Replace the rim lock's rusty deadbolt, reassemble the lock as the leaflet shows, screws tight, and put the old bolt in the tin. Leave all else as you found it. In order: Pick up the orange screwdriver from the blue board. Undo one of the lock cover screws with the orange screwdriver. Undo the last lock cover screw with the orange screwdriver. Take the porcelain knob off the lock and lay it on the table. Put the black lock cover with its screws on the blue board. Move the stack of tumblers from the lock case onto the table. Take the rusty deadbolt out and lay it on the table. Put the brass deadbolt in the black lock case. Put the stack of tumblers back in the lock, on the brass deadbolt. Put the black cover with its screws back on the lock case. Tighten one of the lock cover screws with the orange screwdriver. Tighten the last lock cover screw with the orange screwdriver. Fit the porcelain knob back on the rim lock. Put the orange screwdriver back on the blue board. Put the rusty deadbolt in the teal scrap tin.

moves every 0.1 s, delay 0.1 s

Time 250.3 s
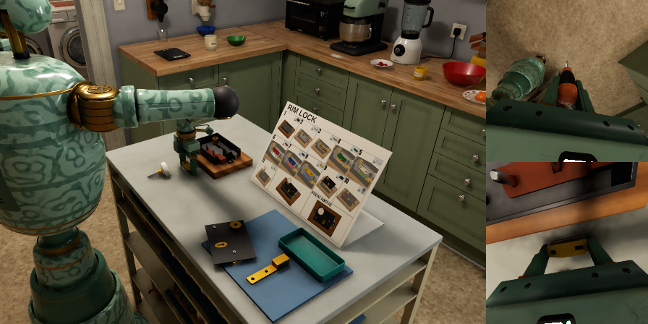C530 R452695566499600500558500419069e487606513 L275629648500600500534500594028e241582585

R500499499
hold
R500499500
hold
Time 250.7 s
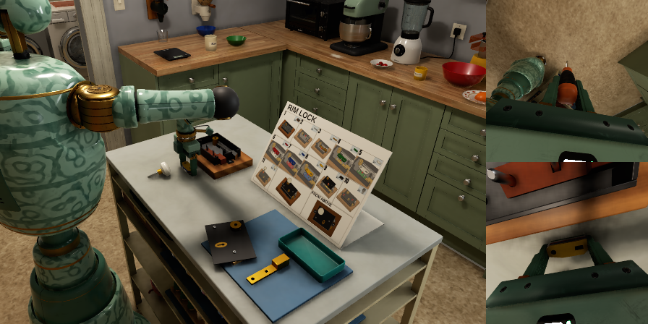C530 R452695566499600500558500419069e487606513 L275629648500600500534500594028e241582585

hold
hold
R500500500500500500510
R500500500500501500508
hold
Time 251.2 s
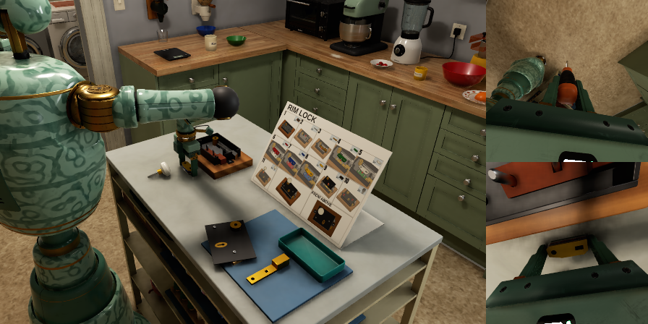C530 R452695566499600500558500418077e487606513 L275629648500600500534500594028e241582585

hold
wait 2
R500494499
R500488499
R500484500
